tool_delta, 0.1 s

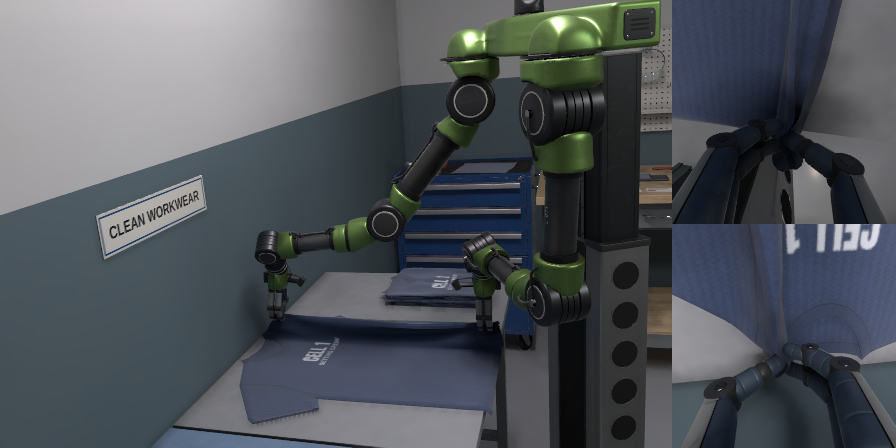R -233 731 1841, -9 99 -6, -27 -8 -96, 0, tips 0 -7 142, 12 7 144, -12 7 144. L 333 731 1653, -2 100 -4, 28 4 96, 0, tips 0 7 142, 12 -9 144, -12 -8 144. Base. Camera 805, -2 25 97, 100 9 0

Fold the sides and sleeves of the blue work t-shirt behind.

R498516486497499500500t500522487i500483491m500482491 L500485485501500500500t500477486i500519490m500518491 B500500500
